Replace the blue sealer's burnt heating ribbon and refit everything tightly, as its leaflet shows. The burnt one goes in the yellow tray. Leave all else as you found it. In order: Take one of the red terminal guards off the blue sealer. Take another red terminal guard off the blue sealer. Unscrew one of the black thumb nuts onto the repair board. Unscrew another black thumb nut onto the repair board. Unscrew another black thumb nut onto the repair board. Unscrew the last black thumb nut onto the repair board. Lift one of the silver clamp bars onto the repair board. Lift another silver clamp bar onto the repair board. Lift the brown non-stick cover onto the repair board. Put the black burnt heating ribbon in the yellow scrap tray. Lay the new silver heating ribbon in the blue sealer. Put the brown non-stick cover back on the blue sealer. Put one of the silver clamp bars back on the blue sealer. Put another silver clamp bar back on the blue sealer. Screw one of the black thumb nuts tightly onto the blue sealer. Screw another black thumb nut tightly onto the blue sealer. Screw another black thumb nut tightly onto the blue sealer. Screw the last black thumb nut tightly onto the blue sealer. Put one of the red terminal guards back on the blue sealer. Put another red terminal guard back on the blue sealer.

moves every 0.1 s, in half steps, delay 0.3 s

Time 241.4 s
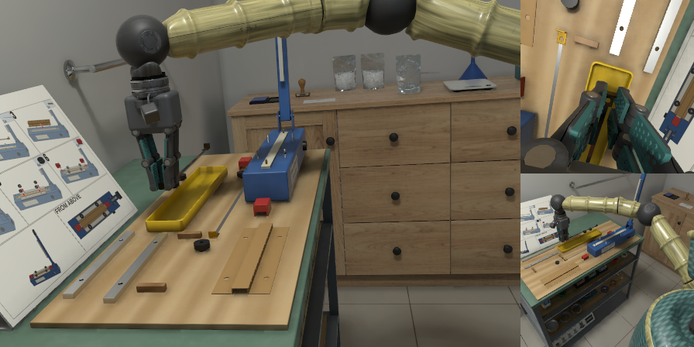C516 R452569483500600500402500517013e562505531

hold
hold
R501518498e497502496
R502536496
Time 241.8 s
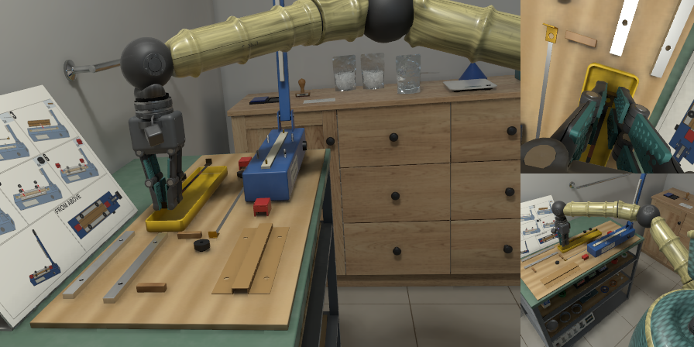C516 R452574483500600500402500517013e562506532

R501540498
R500532500
R500518500
hold
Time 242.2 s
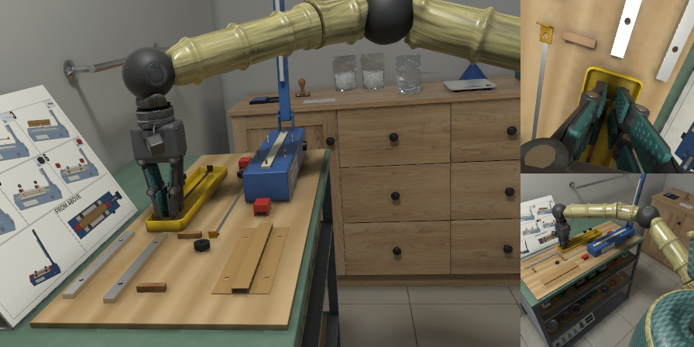C516 R452580482500600500402500517013e561508532

hold
R500500500
hold
hold
hold
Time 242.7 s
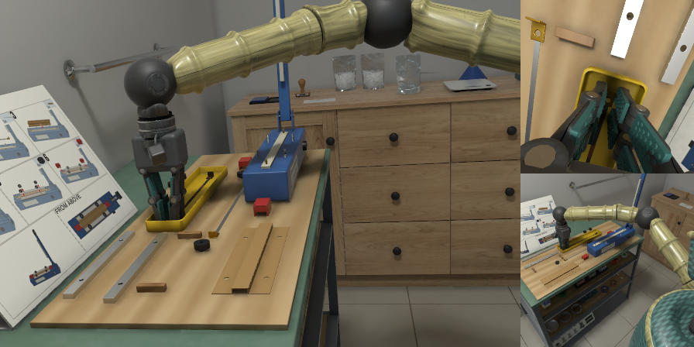C516 R452582482500600500402500517013e561509532

R500500500500500500510
R501502498500500500508
hold
R501504498500500500497
R500502500500500500490
R498502499
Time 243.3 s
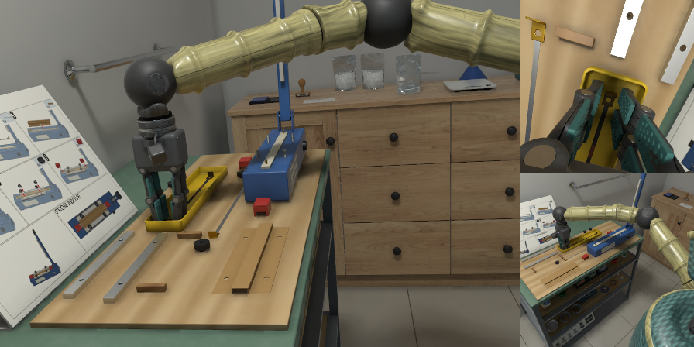C516 R452582482500600500402500518022e561509532

R498502499500500500507
hold
hold
hold
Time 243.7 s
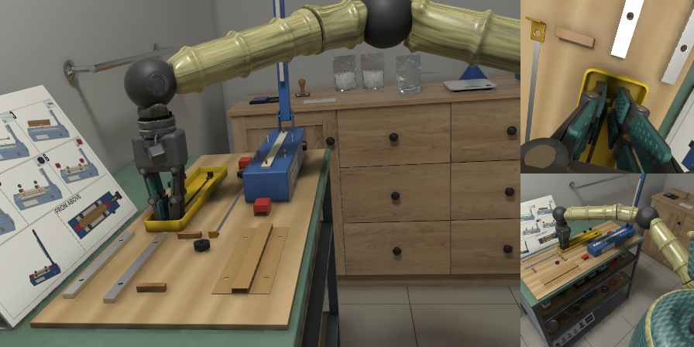C516 R452582482500600500402500518014e561509532

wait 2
R500488500
R503470499
R511446492
R524436481500498500503
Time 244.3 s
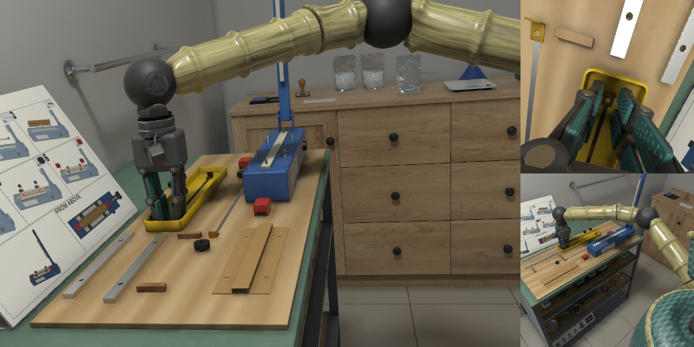C516 R452582482500600501402500518021e561509532

R548454462
R567480448
R574498442
R568506446
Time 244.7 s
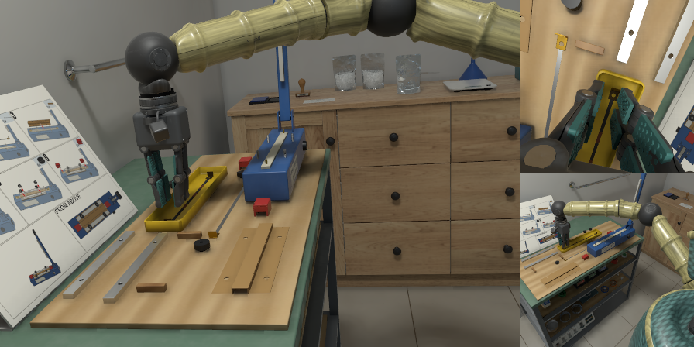C516 R458570478499600501401499517024e565501533

R548516462
R527522480
R511516492
hold
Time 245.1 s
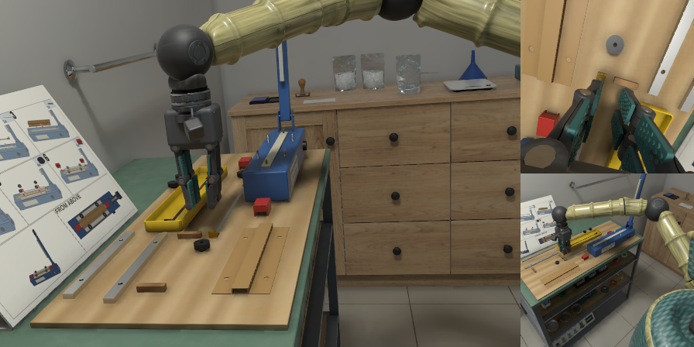C516 R472571467499600501401499517024e569496536

hold
hold
R507510488
R513522475
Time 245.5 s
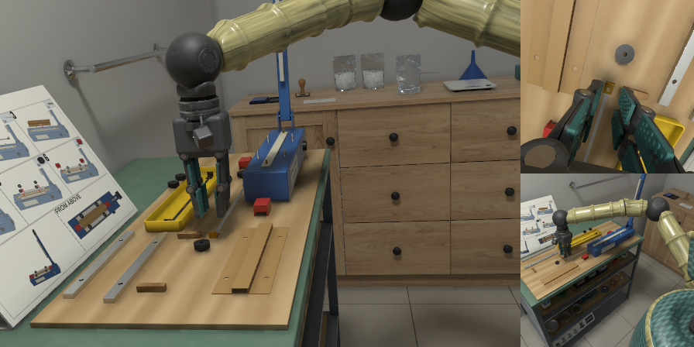C516 R473573466500600501401500517024e569496537

R513526475
R509526484
R504526493
R501526498
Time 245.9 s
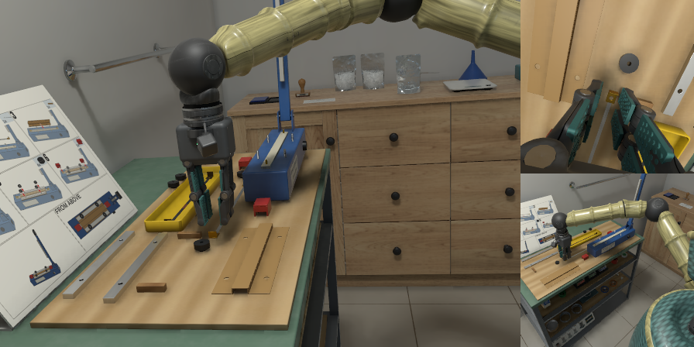C516 R475576463500600501401500517024e568497536

R500516500
hold
hold
R503500506
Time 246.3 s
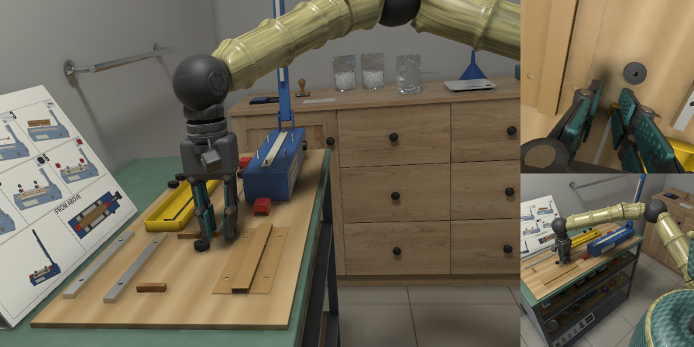C516 R476582461500600500401500517024e567499536

R505500516
R505500521
R505500521
R504500518
R502498517
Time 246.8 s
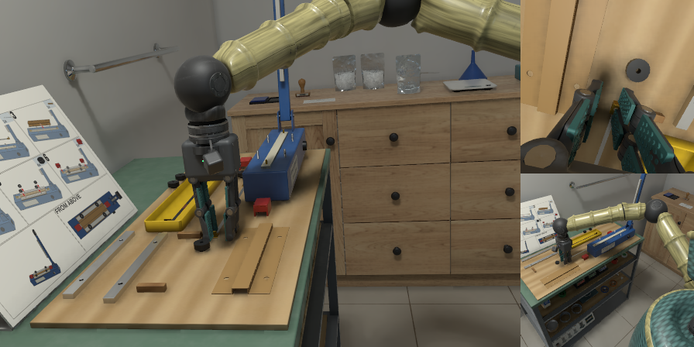C516 R476582464500600500401500517024e568499538

R503500511
R501498503
R498488499
R498478499
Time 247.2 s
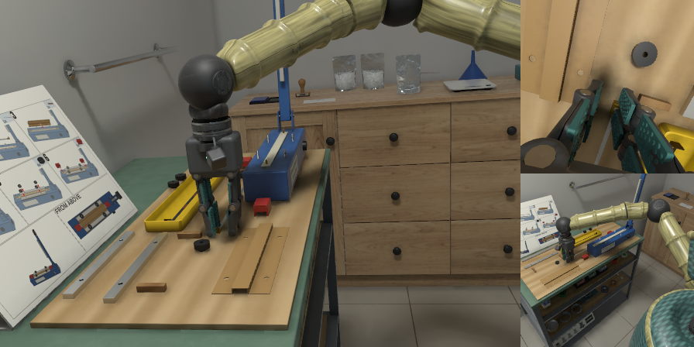C516 R477582468500600500401500517024e570499541

R494470506
R489468512e504482493
R485472515e503486495
R488478514
